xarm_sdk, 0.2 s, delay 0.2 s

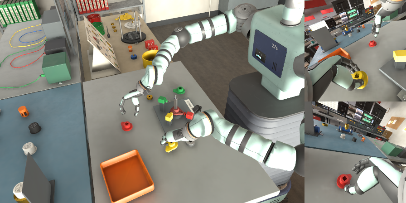R 679 -59 73, 21 32 -92, 82 -57 -1, 42, tips 13 12 105, 20 66 106, 5 67 105. L 554 129 49, -3 -39 -92, -100 9 0, 22, tips 13 -23 104, 20 -57 105, 5 -59 105. Base. Camera 736 682 754, -16 -74 -65, -96 27 -7
right.set_servo_cartesian([679.0, -59.0, 73.0, -179.5, -22.5, 55.0])
right.set_gripper_position(440)
right.move_thumb(12.8, 12.3, 104.7)
right.move_index(20.3, 66.5, 105.7)
right.move_middle(5.4, 66.7, 105.5)
left.set_servo_cartesian([554.1, 128.7, 48.9, -179.9, -23.2, -94.9])
left.set_gripper_position(233)
left.move_thumb(12.7, -23.1, 104.0)
left.move_index(20.4, -56.8, 104.9)
left.move_middle(5.1, -58.6, 105.1)
base.move(0.0, 0.0, 0.0)

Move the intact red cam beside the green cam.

right.set_servo_cartesian([678.7, -60.1, 62.5, -179.8, -23.0, 55.1])
right.move_thumb(12.1, 12.2, 104.7)
right.move_index(20.3, 66.6, 105.7)
left.set_servo_cartesian([553.5, 128.5, 48.9, -179.9, -23.1, -94.9])
left.set_gripper_position(72)
left.move_thumb(14.7, -47.0, 95.6)
left.move_index(18.2, -45.3, 101.9)
left.move_middle(4.8, -46.7, 101.2)
base.move(-0.1, -0.1, 0.0)
